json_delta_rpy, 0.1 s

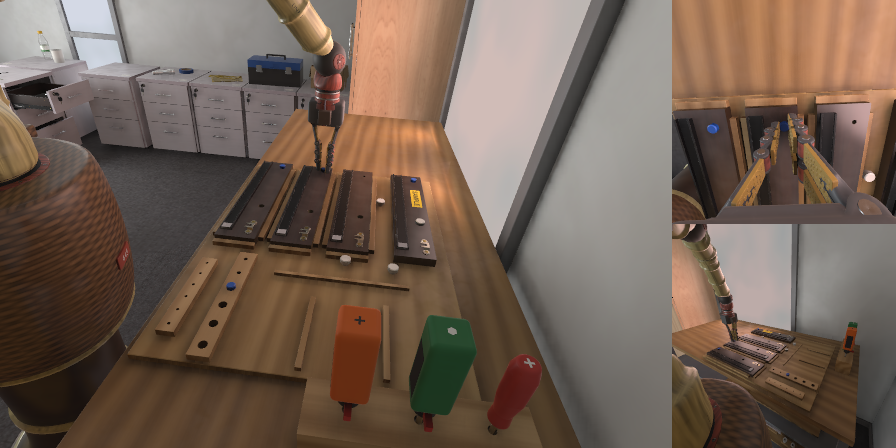R 649 322 57, -1 0 -100, 96 -28 0, 13. Base. Camera 494 -615 487, 18 81 -55, 98 -17 6

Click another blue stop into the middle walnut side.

{"arm": {"grip": 0.05}}
